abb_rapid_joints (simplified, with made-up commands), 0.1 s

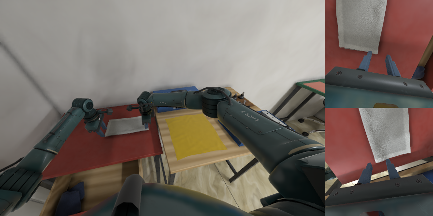R joints 79 8 -101 61 -100 66 -31, 573 -21 867, 17 5 -98, 99 -4 17, 40. L joints 48 23 -37 69 44 -95 107, 568 225 866, 6 -7 -100, -99 10 -7, 40. Torso joints 443. Base. Camera 112 -19 1380, 74 -17 -65, -22 -98 0
T_ROB_R: MoveAbsJ [79.2,8.2,-101.1,60.8,-100.1,65.9,-31.5], v10, fine, tool0;
T_ROB_R: g_MoveTo 39.8;
T_ROB_L: MoveAbsJ [47.6,23.2,-37.2,68.8,44.1,-95.4,106.6], v10, fine, tool0;
T_ROB_L: g_MoveTo 39.8;
Set_torso [443.3];
Set_base [0.0,0.0,0.0];

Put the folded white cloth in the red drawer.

T_ROB_R: MoveAbsJ [78.5,6.5,-101.0,57.8,-100.0,65.3,-32.7], v150, fine, tool0;
T_ROB_L: MoveAbsJ [49.3,20.8,-37.0,64.6,42.3,-93.4,109.2], v200, fine, tool0;
